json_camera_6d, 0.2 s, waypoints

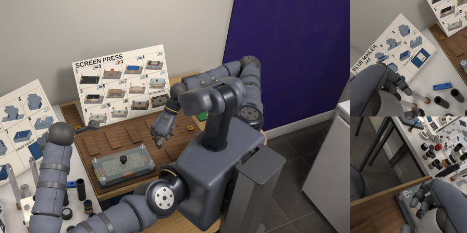R -47 109 1648, -11 72 69, -50 56 -66, 19, tips 17 23 107, 17 70 108, 7 44 74, -10 40 66, -21 39 60. L -358 124 1278, -7 73 68, 54 60 -59, 14, tips 15 -27 124, 15 -67 125, 6 -43 74, -10 -40 66, -21 -39 60. Base. Camera 1311, 7 -73 -68
{"right": {"position": [-0.047, 0.109, 1.648], "rotation": [0.858, 0.419, -0.296, -0.501, 0.556, -0.663], "gripper": 0.019, "thumb": [0.017, 0.023, 0.107], "index": [0.017, 0.070, 0.108], "middle": [0.007, 0.044, 0.074], "ring": [-0.010, 0.040, 0.066], "little": [-0.021, 0.039, 0.060]}, "left": {"position": [-0.358, 0.124, 1.278], "rotation": [0.839, -0.328, 0.434, 0.539, 0.603, -0.588], "gripper": 0.014, "thumb": [0.015, -0.027, 0.124], "index": [0.015, -0.067, 0.125], "middle": [0.006, -0.043, 0.074], "ring": [-0.010, -0.040, 0.066], "little": [-0.021, -0.039, 0.060]}, "base": [0.000, 0.000, 0.000]}

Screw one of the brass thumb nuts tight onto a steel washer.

{"right": {"position": [-0.042, 0.103, 1.651], "rotation": [0.862, 0.412, -0.295, -0.495, 0.560, -0.664], "gripper": 0.019, "thumb": [0.016, 0.024, 0.107], "index": [0.017, 0.070, 0.108], "middle": [0.007, 0.044, 0.074], "ring": [-0.010, 0.040, 0.065], "little": [-0.021, 0.040, 0.060]}, "left": {"position": [-0.358, 0.124, 1.278], "rotation": [0.839, -0.327, 0.435, 0.540, 0.602, -0.588], "gripper": 0.014, "thumb": [0.015, -0.026, 0.124], "index": [0.015, -0.067, 0.125], "middle": [0.006, -0.043, 0.073], "ring": [-0.010, -0.040, 0.066], "little": [-0.021, -0.039, 0.059]}, "base": [0.000, 0.000, 0.000]}
